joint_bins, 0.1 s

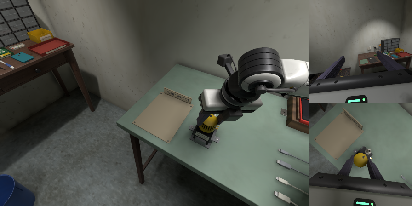R joints 76 63 -74 132 -111 92 77, 416 -255 98, 32 -6 -95, -18 -98 0, 51. L joints 140 6 63 134 123 99 -113, 217 643 468, 76 65 -7, 65 -76 0, 128. Torso joints 297. Base. Head -12 45. Camera 150 -17 489, 69 -15 -71, -21 -98 0

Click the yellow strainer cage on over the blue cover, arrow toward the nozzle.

125 128 126 128 125 126 128 83 128 128 128 128 128 128 128 255 128 128 128 128 128 128
